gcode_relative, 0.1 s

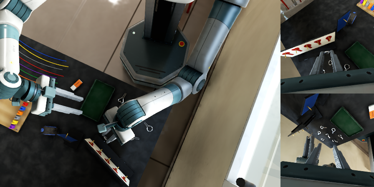R 645 -233 228, 0 67 -75, -93 -28 -25, 44. L 738 -103 153, 39 -32 -86, -69 -72 -4, 24. Camera 690 12 1036, -18 -3 -98, -23 97 1

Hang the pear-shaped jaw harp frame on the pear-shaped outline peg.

T1 G91 G1 X-2.1 Y-5.2 Z1.3
T2 G91 G1 X2.2 Y-9.2 Z-2.7 A0.6 B1.6 C2.7 S0.0
